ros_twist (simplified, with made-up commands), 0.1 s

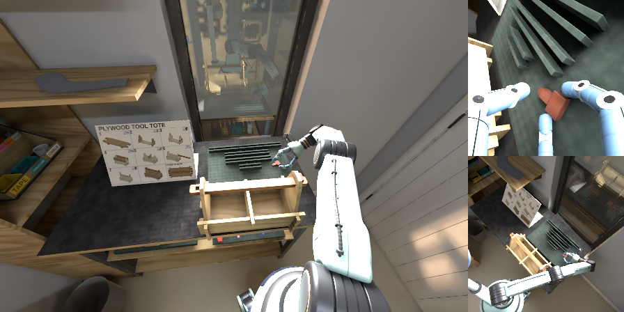R 517 -262 35, 7 81 -59, -5 -59 -81, 45, tips 0 -31 146, 27 14 147, -27 14 146. Base. Camera 45 181 696, 65 -25 -72, -37 -93 0

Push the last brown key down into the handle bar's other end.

twist: {linear: {x: 0.000, y: 0.000, z: 0.000}, angular: {x: 0.00, y: 0.00, z: 0.00}}
gripper: {position: 0.036}
thumb: {thumb_x: 0.000, thumb_y: 0.000, thumb_z: 0.000}
index: {index_x: 0.000, index_y: 0.000, index_z: 0.000}
middle: {middle_x: 0.011, middle_y: -0.006, middle_z: -0.003}
cmd_vel: {linear: {x: 0.000, y: 0.000}, angular: {z: 0.00}}
